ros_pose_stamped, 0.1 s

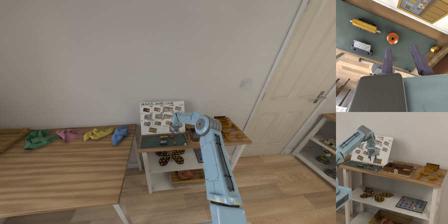R 762 61 876, 23 14 -96, 53 -85 0, 38. Base. Camera 29 176 1535, 85 -8 -52, -10 -100 0
pose: {position: {x: 0.7622, y: 0.0606, z: 0.8759}, orientation: {x: -0.952, y: -0.272, z: -0.132, w: 0.036}}
gripper: {position: 0.0375}
base: {forward: 0.0000, left: 0.0000, turn_left: 0.000}

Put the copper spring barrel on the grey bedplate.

pose: {position: {x: 0.7622, y: 0.0817, z: 0.8539}, orientation: {x: -0.955, y: -0.262, z: -0.135, w: 0.036}}
